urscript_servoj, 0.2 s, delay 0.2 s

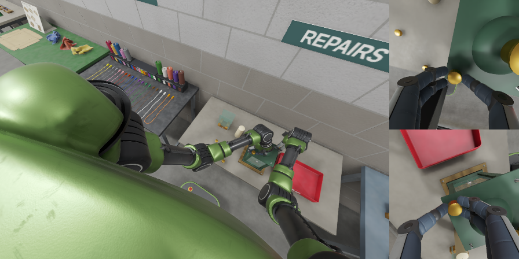R joints 3 23 73 -8 -61 -167, 657 -264 205, -8 2 -100, -97 24 8, 14, tips 0 -17 144, 12 13 145, -12 15 146. L joints -35 25 69 26 -71 130, 530 -139 207, -1 9 -100, 14 -99 -9, 22, tips 0 21 145, 12 -18 146, -12 -18 146. Torso joints 831. Base. Camera 90 34 1018, 40 26 -88, 54 -84 0
servoj([0.0537, 0.3967, 1.2658, -0.1312, -1.0564, -2.9229]) # right
rq_move(226) # right
set_thumb([0.000, -0.017, 0.144]) # right
set_index([0.012, 0.013, 0.145]) # right
set_middle([-0.012, 0.015, 0.146]) # right
servoj([-0.6148, 0.4378, 1.2080, 0.4517, -1.2332, 2.2647]) # left
rq_move(210) # left
set_thumb([0.000, 0.021, 0.145]) # left
set_index([0.012, -0.018, 0.146]) # left
set_middle([-0.012, -0.018, 0.146]) # left
set_torso([0.831])
set_base([0.000, 0.000, 0.0000])

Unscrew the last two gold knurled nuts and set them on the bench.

servoj([0.0538, 0.3960, 1.2679, -0.1310, -1.0576, -2.9232]) # right
rq_move(255) # right
set_thumb([0.000, -0.008, 0.141]) # right
set_index([0.012, 0.008, 0.143]) # right
set_middle([-0.012, 0.007, 0.143]) # right
servoj([-0.5877, 0.5813, 0.9633, 0.6107, -1.6432, 1.4141]) # left
set_thumb([0.000, 0.021, 0.144]) # left
set_index([0.012, -0.019, 0.146]) # left
set_base([0.000, 0.000, -0.0001])
